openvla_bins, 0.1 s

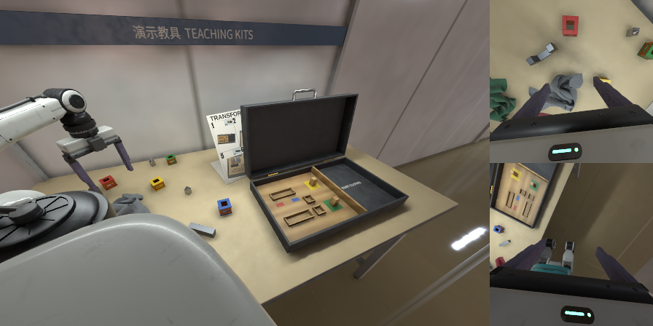R 341 12 87, 0 81 58, 66 44 -61, 128. L -465 49 576, 1 81 58, 44 -52 73, 110. Base. Head 49 36. Camera 1295, 0 -81 -58

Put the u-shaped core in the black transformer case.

128 128 128 128 128 128 255 111 131 127 128 118 121 219 128 128 128 128 128
